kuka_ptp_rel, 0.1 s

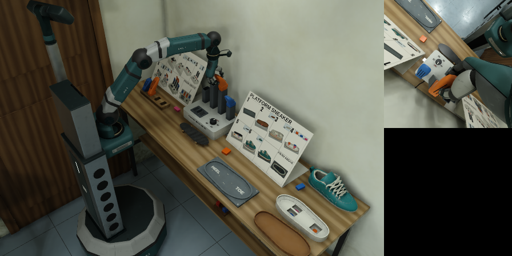R joints 19 31 59 89 162, 626 -200 300, 60 -1 -80, -80 2 -60, 22, tips 15 28 124, 21 65 126, 4 65 125. Torso joints 529. Base. Camera -479 -1397 1370, 46 60 -66, 78 -62 -2

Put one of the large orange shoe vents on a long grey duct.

PTP_REL {A1 -0.05, A2 -0.20, A3 0.90, A4 -0.72, A5 0.05}
GRIP(7.4)
